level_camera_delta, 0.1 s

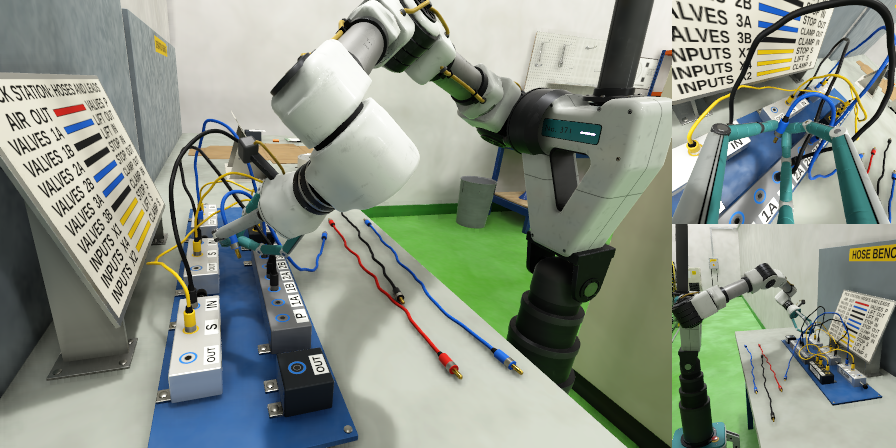R -137 224 515, -59 57 58, 70 -1 71, 6, tips 0 -15 199, 5 5 196, -2 6 196. Base. Camera 354, 2 35 94, 100 -6 0

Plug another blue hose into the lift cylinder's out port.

R443523543502505502522t500528489i478478486m522482486 B500500500
